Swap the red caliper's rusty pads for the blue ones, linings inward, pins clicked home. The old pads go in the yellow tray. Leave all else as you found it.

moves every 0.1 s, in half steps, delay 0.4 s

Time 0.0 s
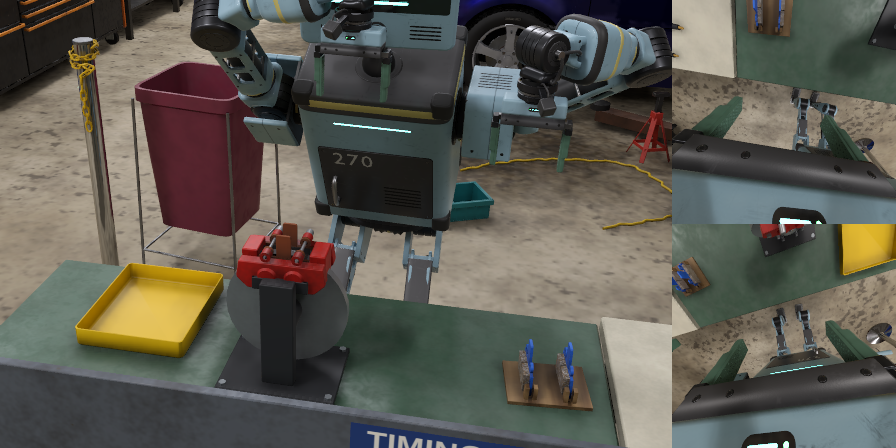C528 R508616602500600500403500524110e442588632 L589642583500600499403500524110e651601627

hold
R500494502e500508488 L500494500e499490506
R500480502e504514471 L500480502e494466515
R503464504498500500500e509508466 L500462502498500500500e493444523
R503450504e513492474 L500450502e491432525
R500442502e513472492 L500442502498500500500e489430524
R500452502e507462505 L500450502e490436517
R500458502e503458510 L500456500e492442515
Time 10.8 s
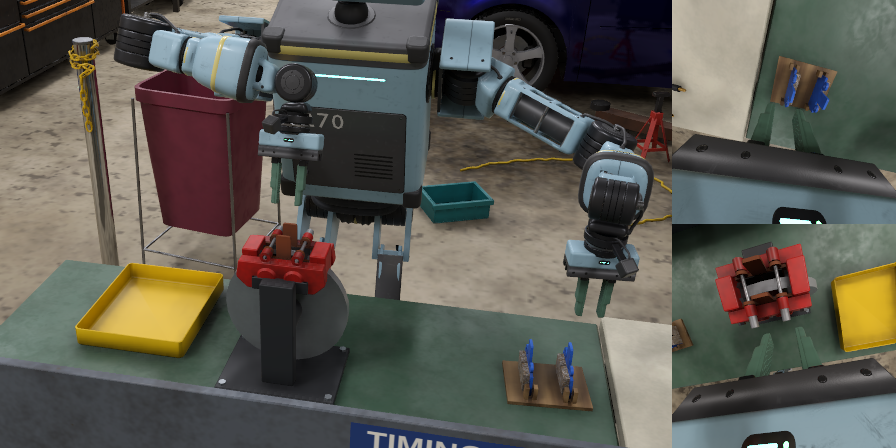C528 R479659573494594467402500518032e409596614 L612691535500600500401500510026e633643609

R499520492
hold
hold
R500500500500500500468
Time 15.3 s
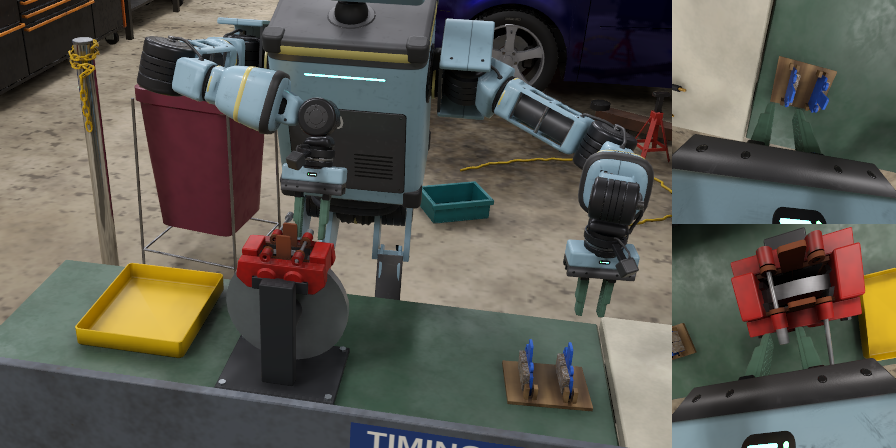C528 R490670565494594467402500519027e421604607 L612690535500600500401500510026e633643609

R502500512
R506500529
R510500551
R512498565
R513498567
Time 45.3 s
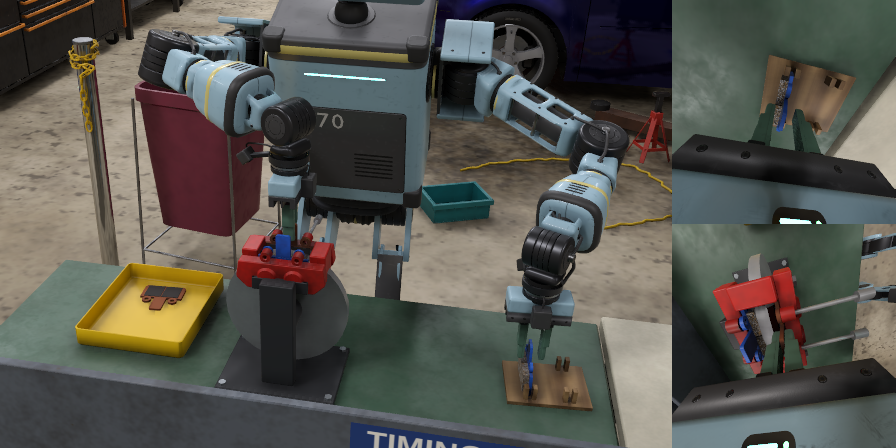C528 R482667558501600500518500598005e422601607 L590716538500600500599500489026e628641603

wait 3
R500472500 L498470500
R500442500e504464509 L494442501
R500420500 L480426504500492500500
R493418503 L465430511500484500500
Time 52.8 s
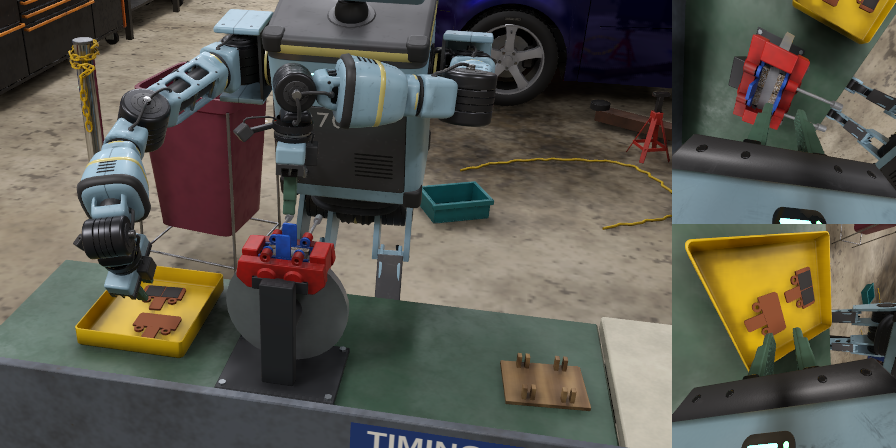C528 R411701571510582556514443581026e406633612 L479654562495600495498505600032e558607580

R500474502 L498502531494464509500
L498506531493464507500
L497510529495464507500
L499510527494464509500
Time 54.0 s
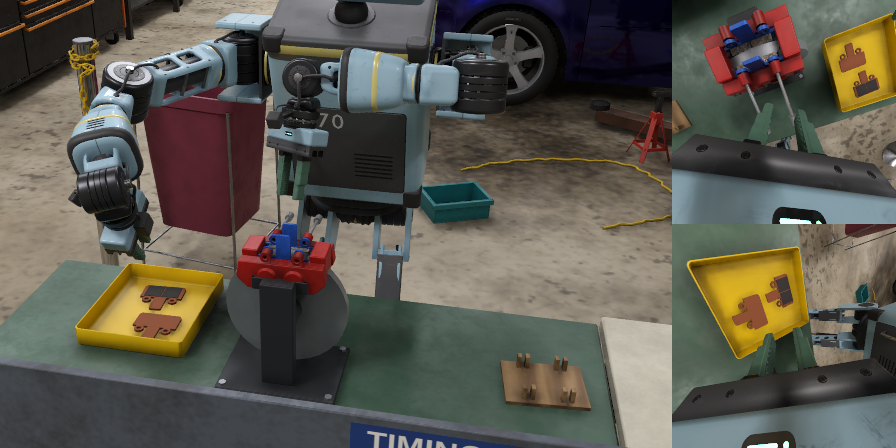C528 R411683572510582556514443581026e399621616 L479658579487595472425509566032e563602580

L501518524494464509500
L502516522493466507500
L501514518495474505500
L501510514497482505500
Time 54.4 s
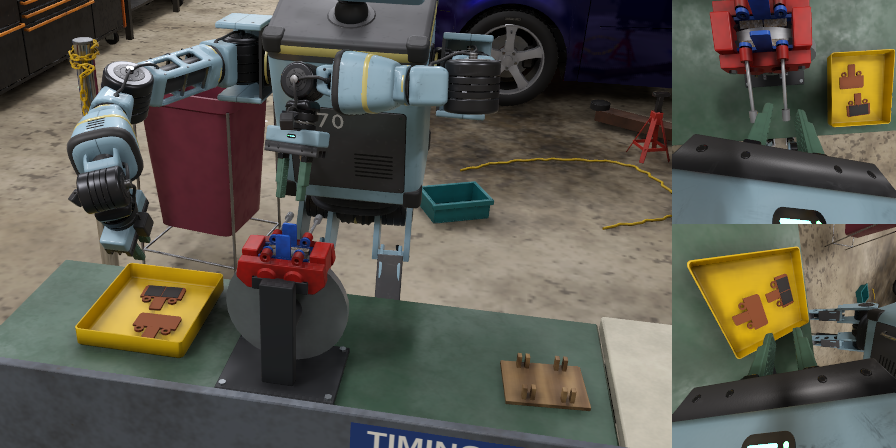C528 R411683572510582556514443581026e399621616 L479661585489593464410505543032e559603580

hold
hold
L500500500500500500500
L500500500
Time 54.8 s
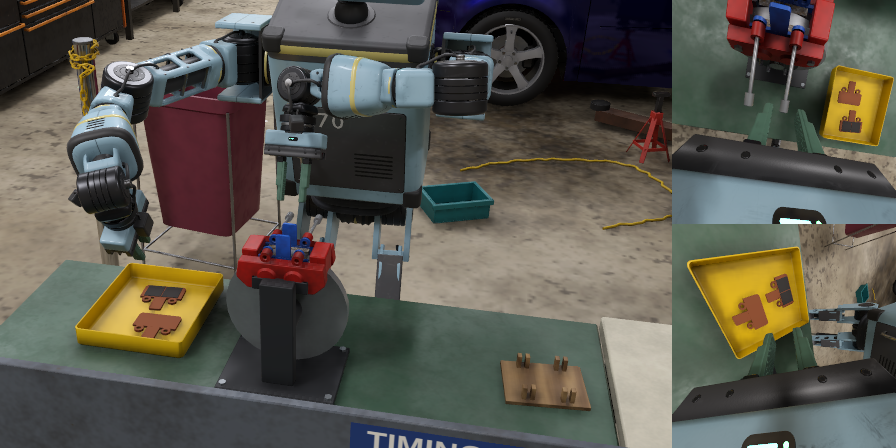C528 R411683572510582556514443581026e399621616 L479664589492591458402502522032e554604581

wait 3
L499518494e498502500
L496534491500500502500
L494540491
L497538493500502502500
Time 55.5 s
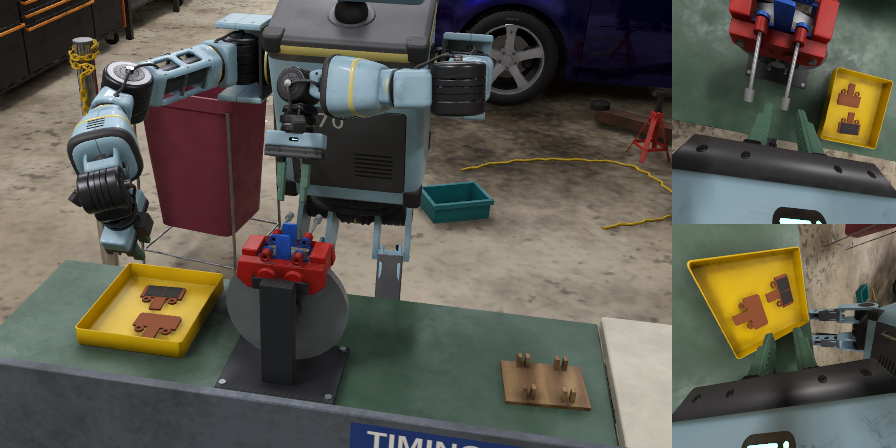C528 R411683572510582556514443581026e399621616 L479665590492590458402501520032e554604581

L497524496
hold
L500500500
L500500500500500500468
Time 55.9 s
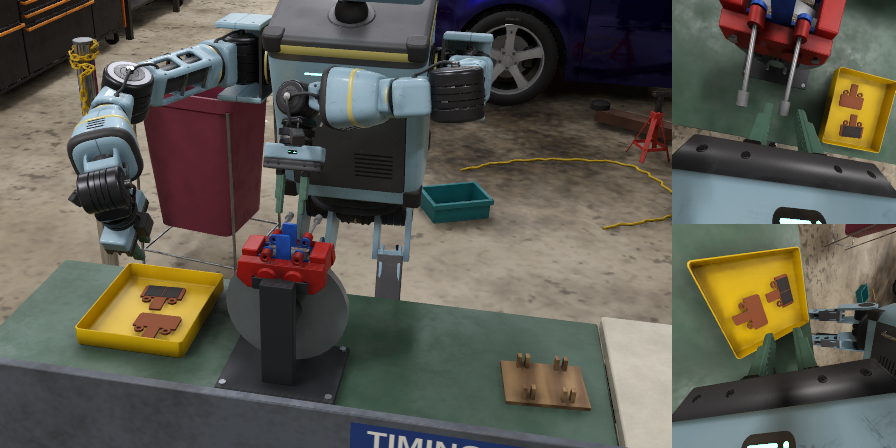C528 R411683572510582556514443581026e399621616 L478672588491590458402500520032e553606581

hold
hold
hold
L500498500
L500492498508500499500
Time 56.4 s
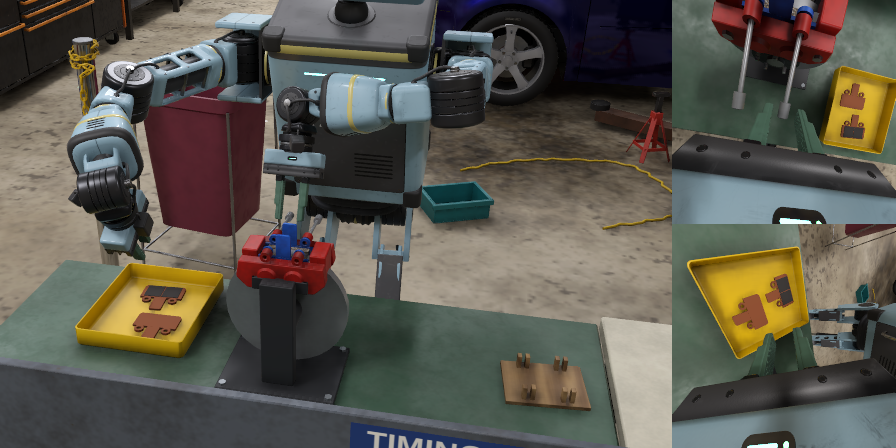C528 R411683572510582556514443581026e399621616 L478674588491590458402499521031e553608580

L499486496516500497500
L497488486514500497500
L496494476
L494496471502502500500
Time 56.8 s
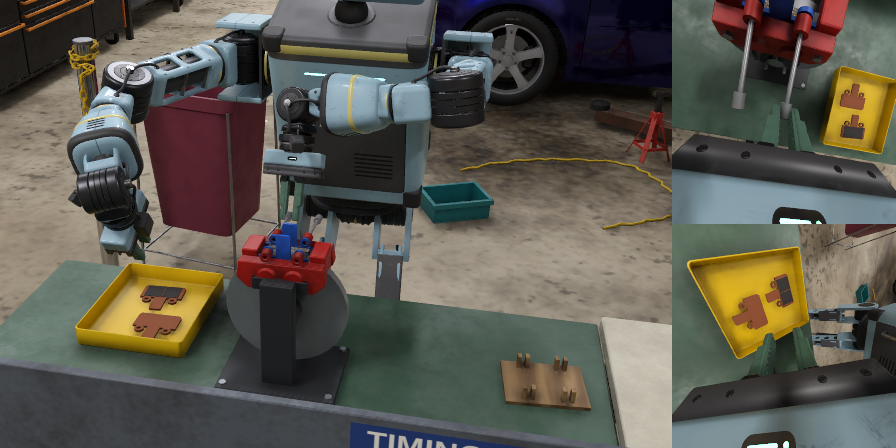C528 R411683572510582556514443581026e399621616 L478674588491590458402499520012e553608580

L494498471
L496500480
hold
hold
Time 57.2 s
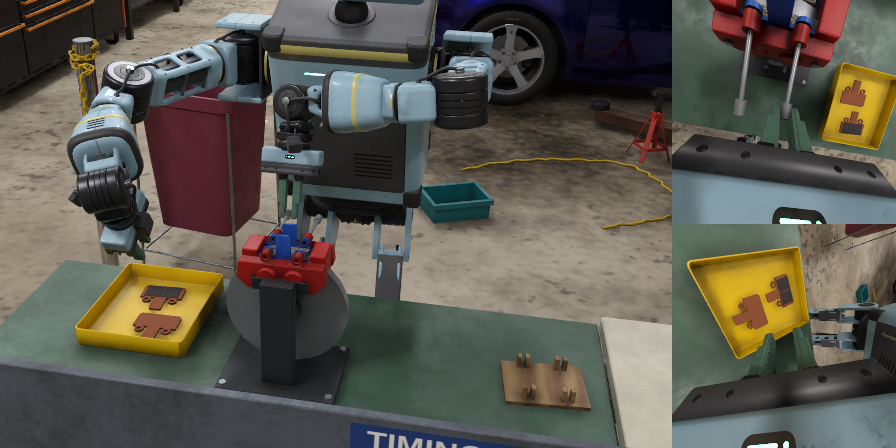C528 R411683572510582556514443581026e399621616 L477671584493594466402500521013e555609580

hold
L500500498500500500500
hold
hold
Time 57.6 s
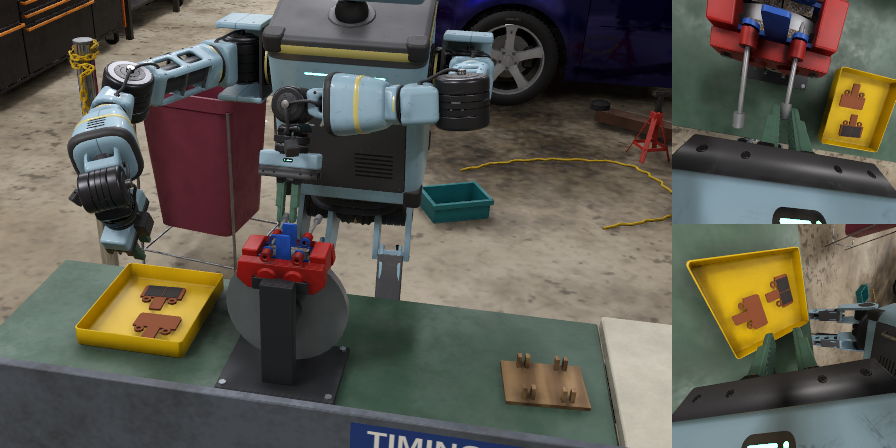C528 R411683572510582556514443581026e399621616 L477671581493594467402500521012e556609580

hold
L500500500
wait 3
L500500500500500500510
L500500500500500500509
hold
hold
L500500502
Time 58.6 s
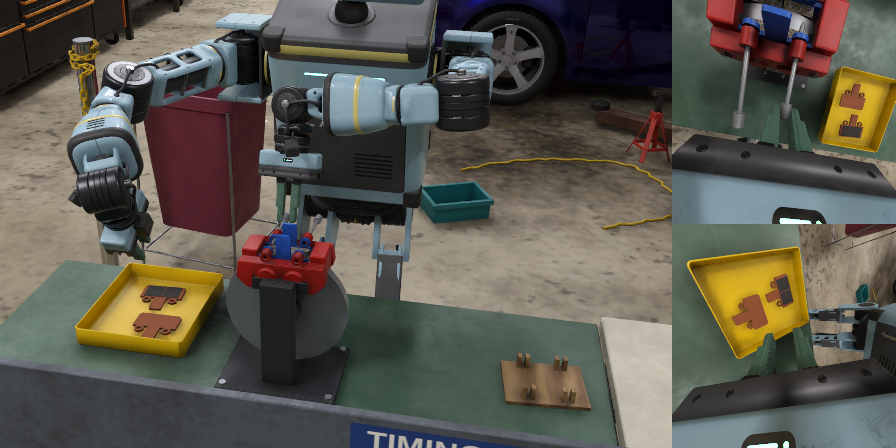C528 R411683572510582556514443581026e399621616 L477671581493594467402500521018e556609580

L502498510498500500500
L502496520
L502494524
L504496524
hold
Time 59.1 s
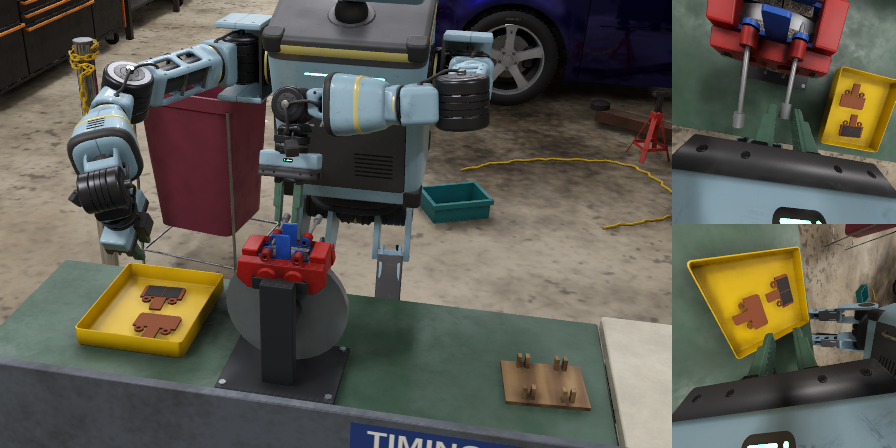C528 R411683572510582556514443581026e399621616 L477671581493594467402500521021e556609580

L501500504
L500500500500500500479
hold
hold
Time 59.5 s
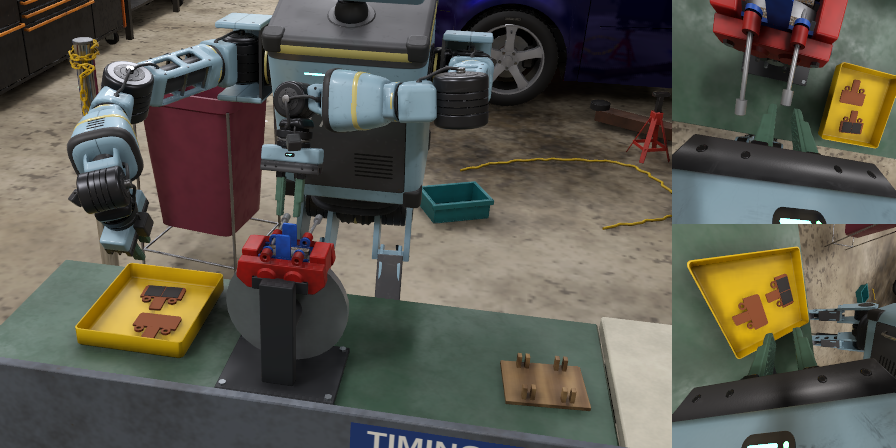C528 R411683572510582556514443581026e399621616 L478670586492594466402500521021e555609580

hold
hold
L498500490
L496500476
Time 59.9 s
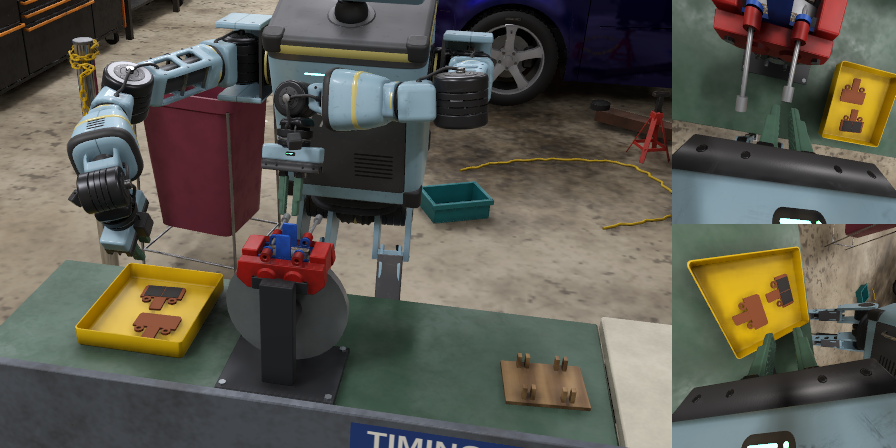C528 R411683572510582556514443581026e399621616 L478670587492594466402500521006e555609580

L493500463
L491500453
L489498443
L490500435e502498500
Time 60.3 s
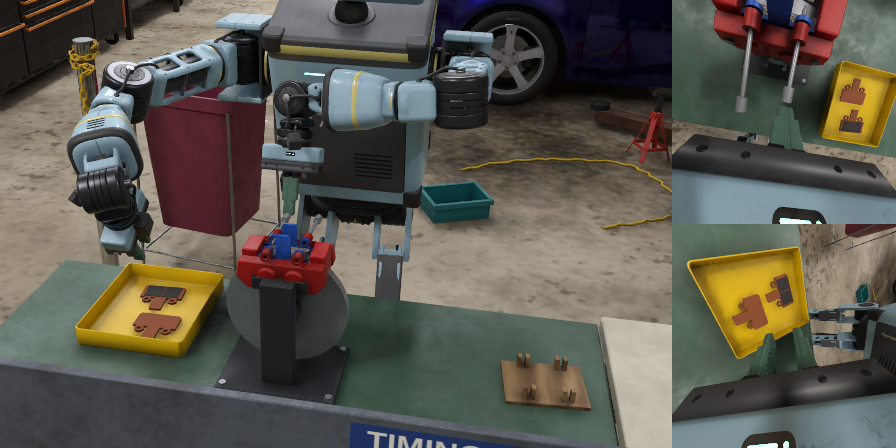C528 R411683572510582556514443581026e399621616 L478670586492594466402500521000e555609580

L490500439
L492498447
L492498459
hold
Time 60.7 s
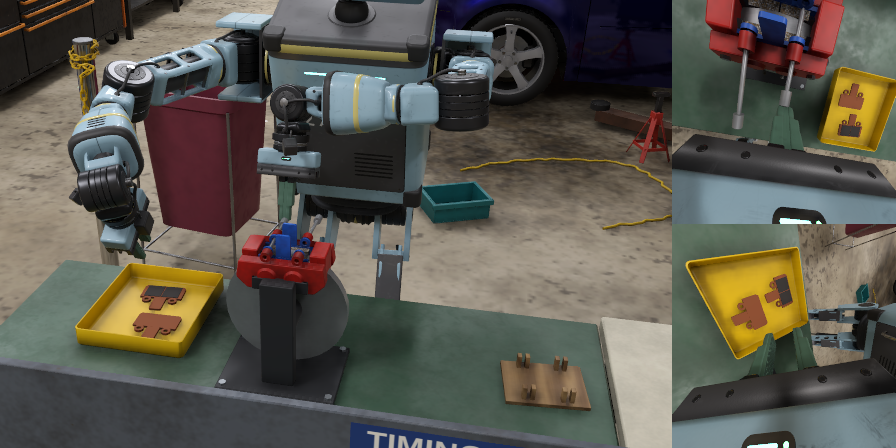C528 R411682573510582556514443581026e399621617 L476670578493594468402500521000e555610580

hold
hold
L505494495
L511486516494498503532
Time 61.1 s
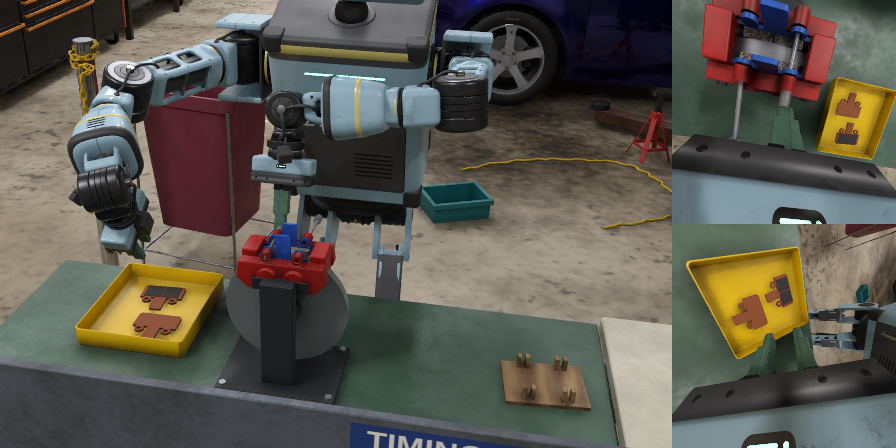C528 R411682573510582556514443581026e399621616 L474670572493595468402500522000e555610580

L521476537494500501500
L538466548494500501500
L557476544492498501500e543472500
L567498534490498502500
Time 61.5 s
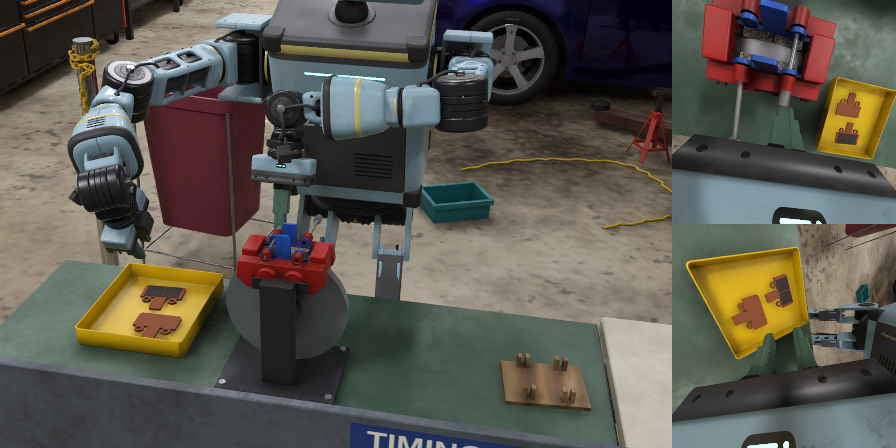C528 R411682573510582556514443581026e399621616 L475670572493594467402500521000e555610580

L557518524492500501500
L537532515494500499500
L518538509
L505540505
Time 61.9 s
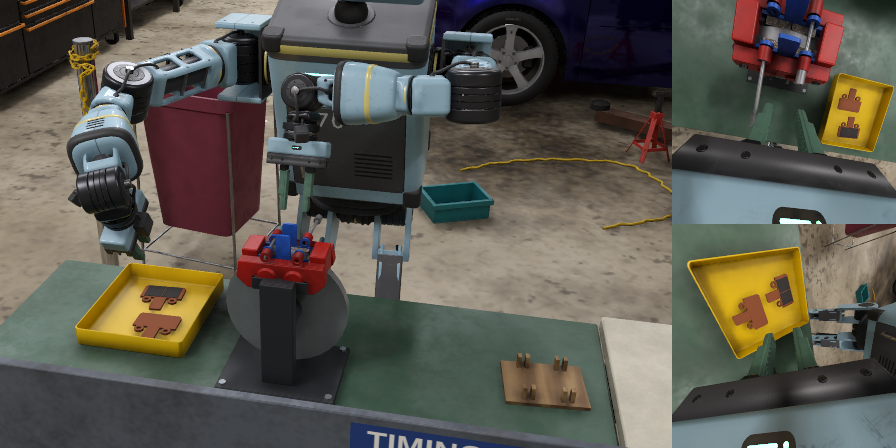C528 R411682572510582556514443581026e399621616 L485664581491592462402499520032e565605579

L500526502
hold
hold
L500500500500500500468
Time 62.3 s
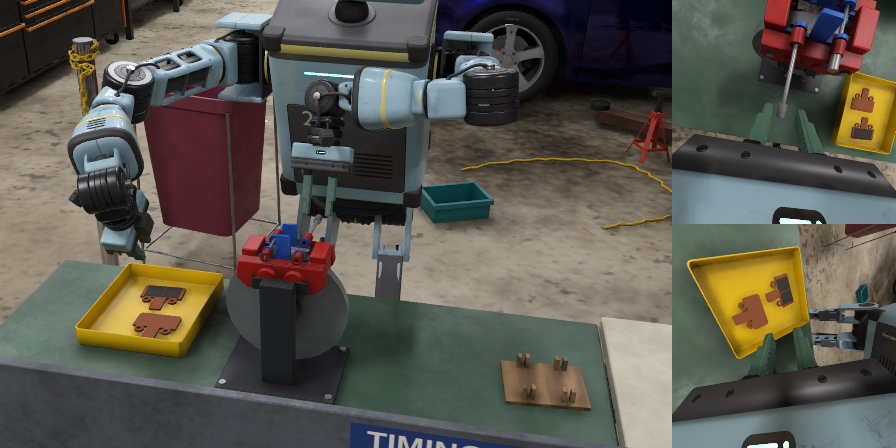C528 R411683572510582556514443581026e399621616 L492670584491591459402500520032e568607579

hold
L500500500
hold
L500498500502500500500
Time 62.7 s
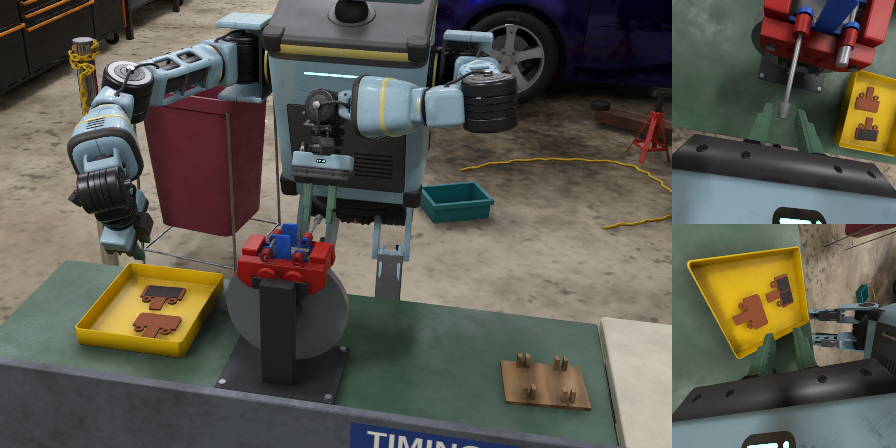C528 R411683572510582556514443581026e399621616 L492673585491591459402500520032e567609578

L500494498508500499500
L499488494514500497500
L497490484512502498500
L495494474506502499500e508494500
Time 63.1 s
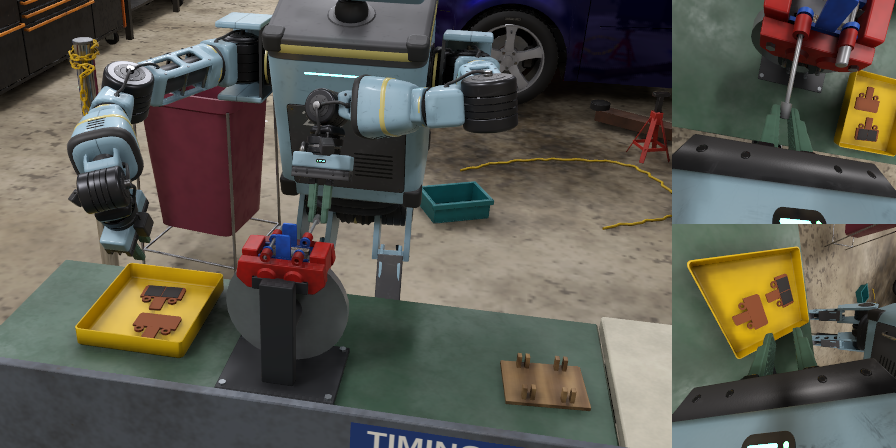C528 R411683572510582556514443581026e399621616 L492673585491591459402500520012e567609578

L494498471
L492498471
L495500483
hold
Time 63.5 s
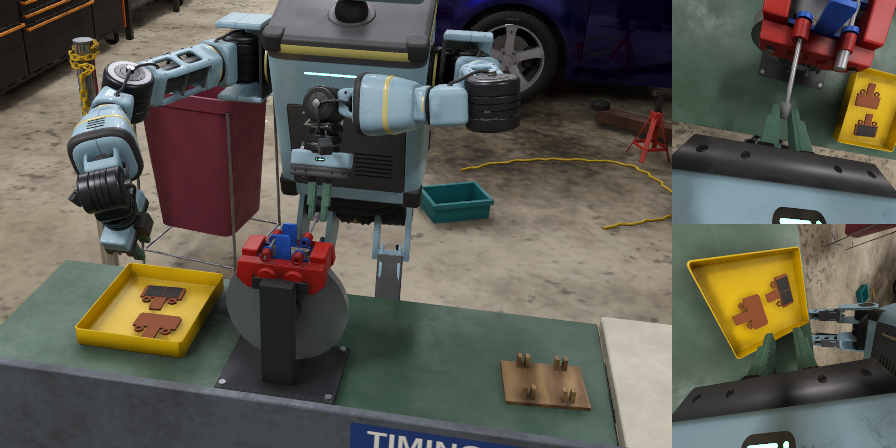C528 R411683572510582556514443581026e399621616 L491672583492594465402500521013e569609578

L499498492498500502500
hold
L499500492
L500500498500500500500
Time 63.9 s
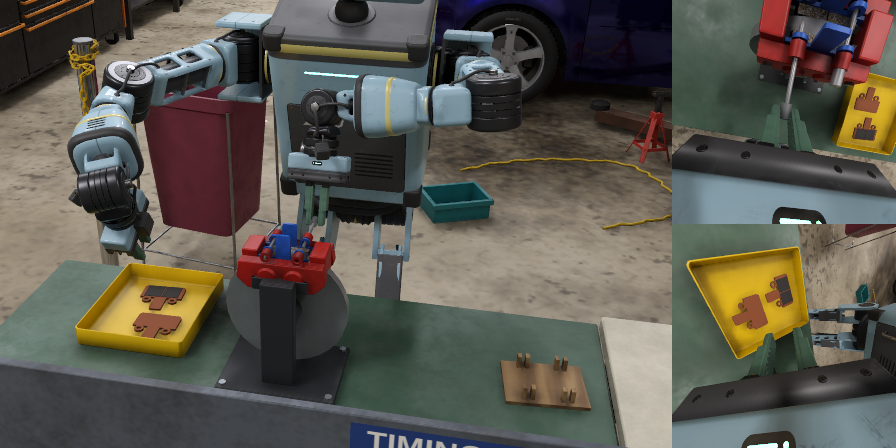C528 R411683573510582556514443581026e399621616 L491671579493594467402500521012e569609578

hold
hold
hold
L500500500
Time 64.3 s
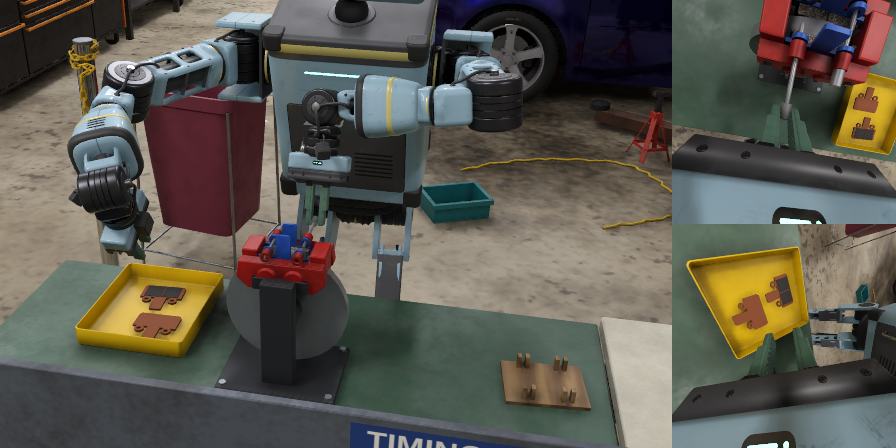C528 R411682573510582556514443581026e399621616 L491671579493594467402499520012e570609578

hold
hold
hold
L500500500500500500510
L500500500500500500509
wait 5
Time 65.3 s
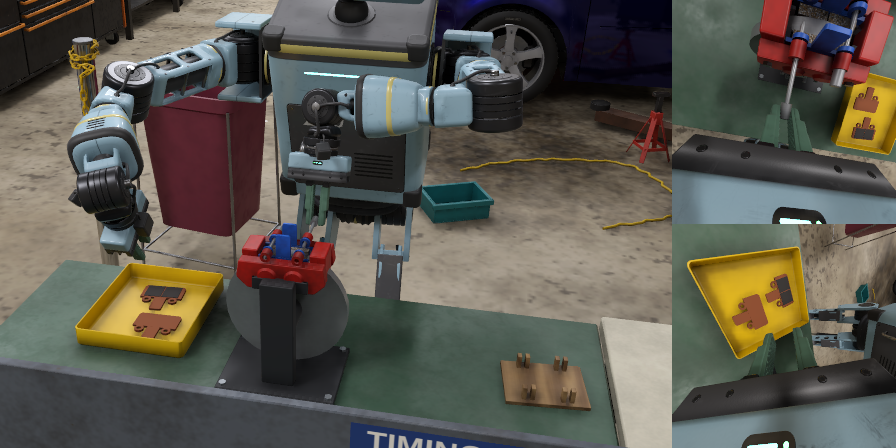C528 R411683572510582556514443581026e399621616 L491671579493594467402499520012e570609578

L501498506498500500500
L501498514
L502498520
L504496524
L506496519
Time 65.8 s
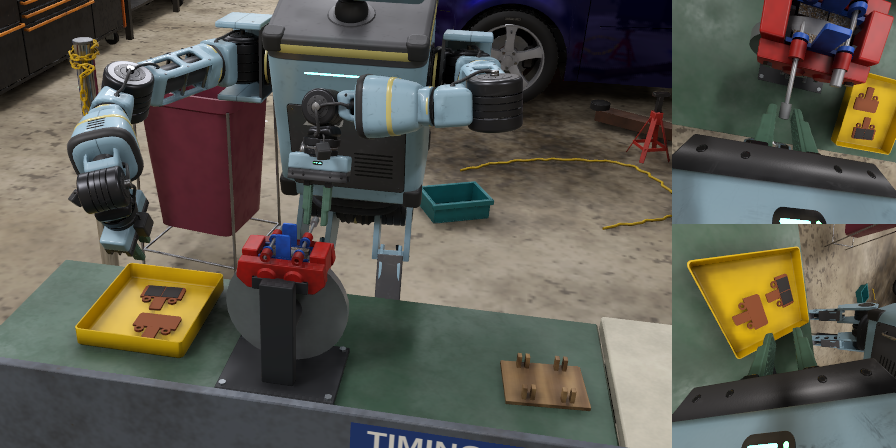C528 R411683572510582556514443581026e399621616 L491671579493594467402499520021e570609578

hold
hold
L500500500500500500479
hold
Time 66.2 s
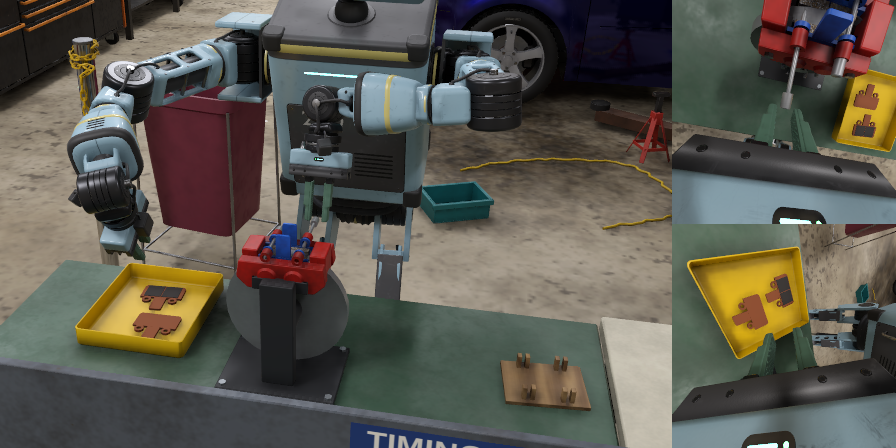C528 R411683572510582556514443581026e399621616 L491670583492594467402499520021e569608579

hold
hold
L497500496
L495500483
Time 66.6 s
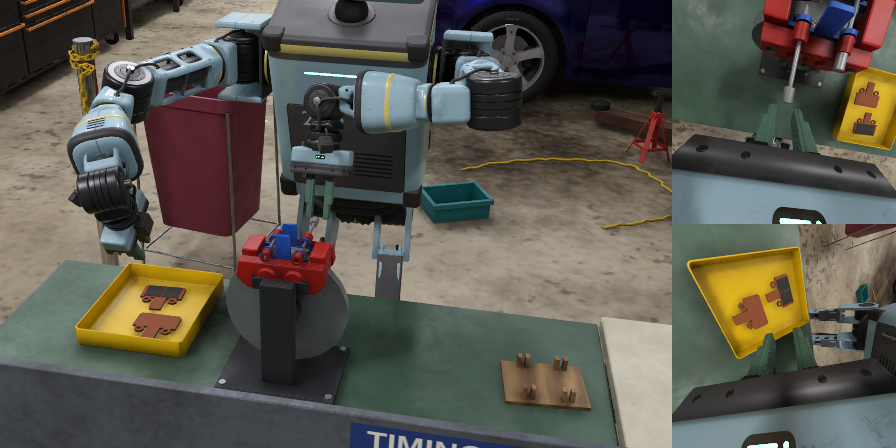C528 R411683572510582556514443581026e399621616 L492670584492594467402499520019e569608579

L492500469
L492500457
L492500449
L489498433
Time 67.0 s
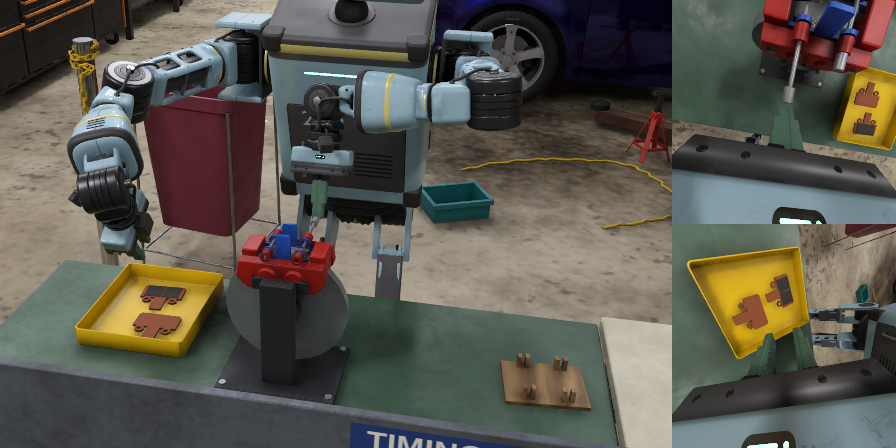C528 R411683572510582556514443581026e399621616 L491670583492594467402499520000e569609579

L489500431e500498500
L490500437e500496500
L492498447e500498500
L495498462
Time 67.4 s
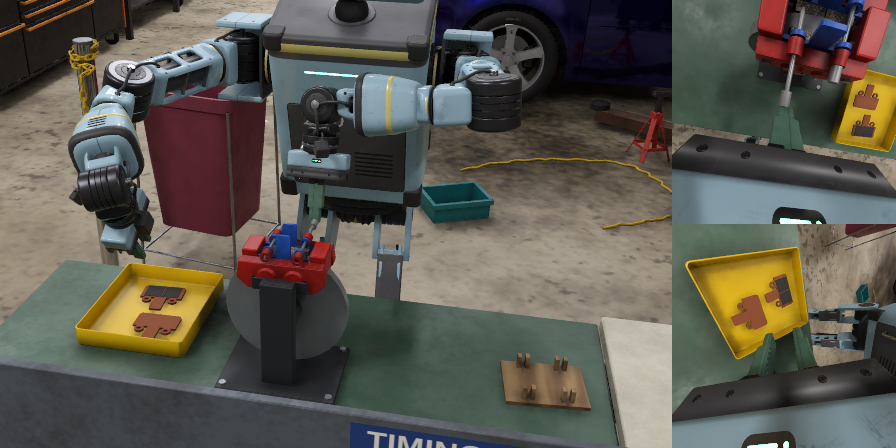C528 R411682573510582556514443581026e399621617 L490670578493595468402500521000e570610578

hold
hold
L500498478
L505492495
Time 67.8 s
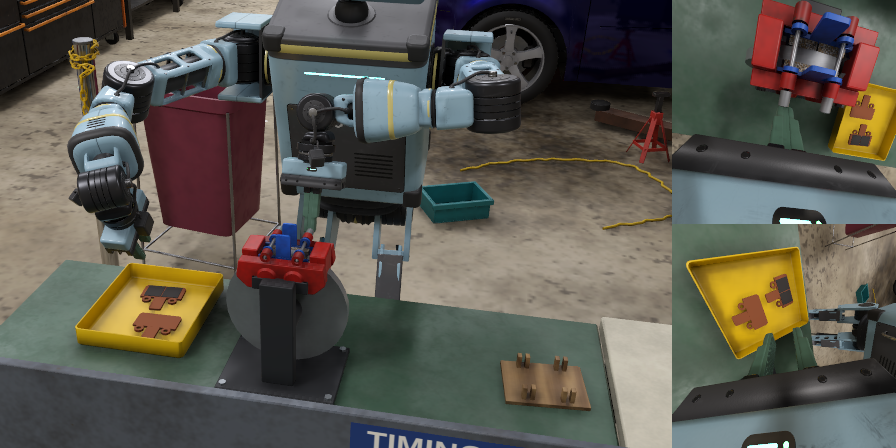C528 R411682573510582556514443581026e399621616 L488671569493595469402500521000e569610578

L509484517494498501540
L509464539496500501540
L510438553498500500540
R500498502 L513428557498500500540e506450511
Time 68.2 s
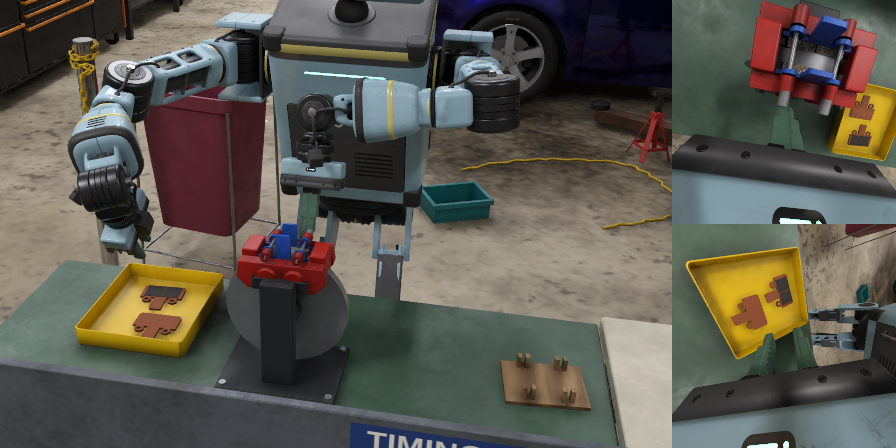C528 R411682573510582556514443581026e399621616 L488670569493595469402500521000e569609578

L514432554500500500540
L512442544500500500540
L510458533500500498540
L505476517500500500532
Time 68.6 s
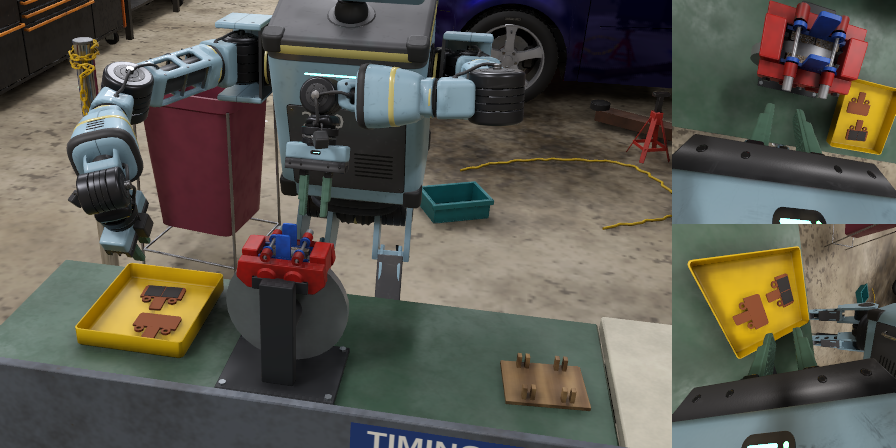C528 R411683572510582556514443581026e399621616 L490660578492594467402499520042e571602580

hold
hold
L500502500
hold
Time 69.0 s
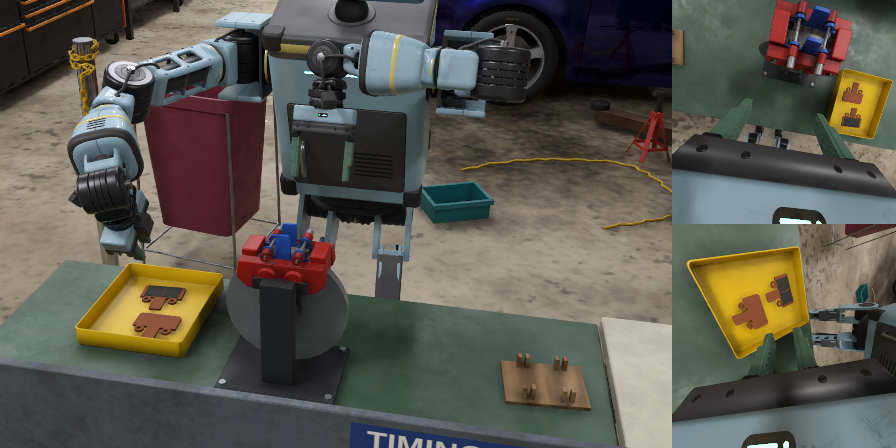C528 R411683572510582556514443581026e399621616 L493650586492594466402500520092e571596581

hold
hold
hold
hold
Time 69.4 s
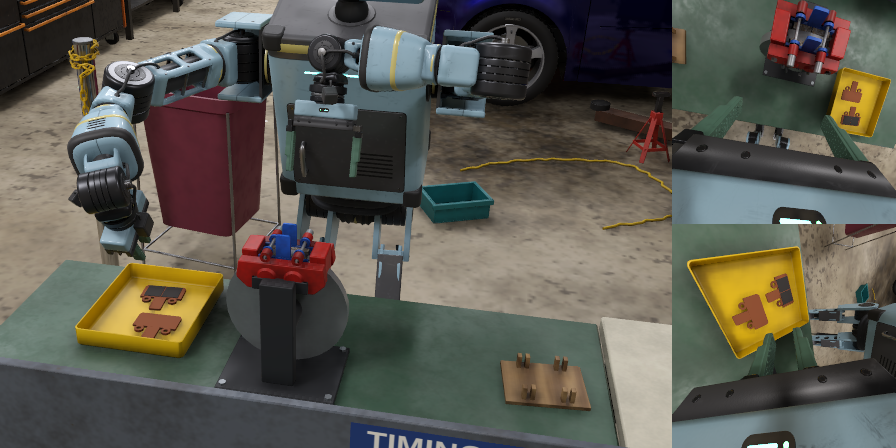C528 R411683572510582556514443581026e399621616 L493649587492594466402499520110e571596581

hold
hold
hold
hold
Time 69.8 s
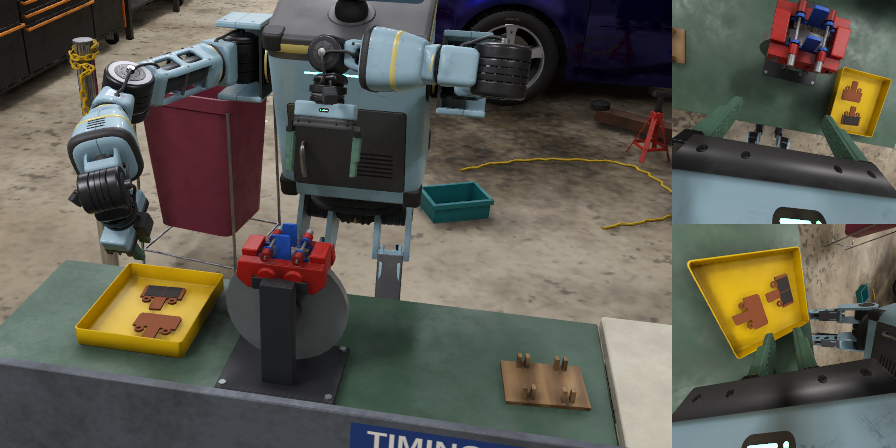C528 R411683572510582556514443581026e399621616 L493649587492594466402499521110e571596581

hold
hold
hold
hold
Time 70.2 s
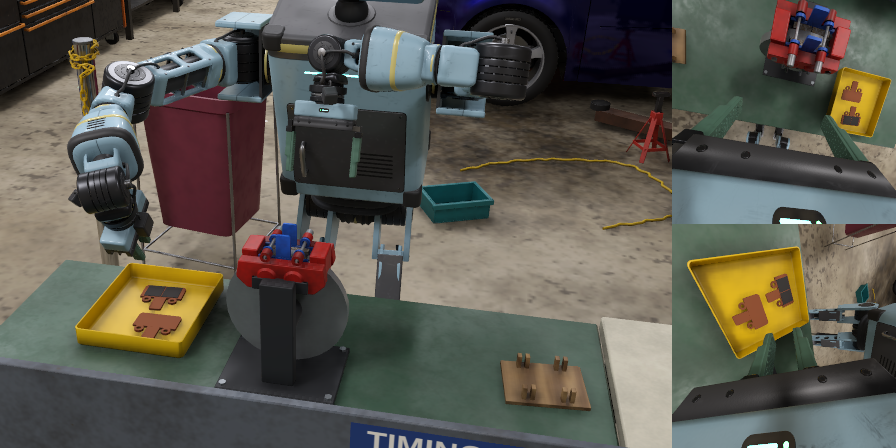C528 R411683572510582556514443581026e399621616 L493649587492594466402499521110e571596581

done
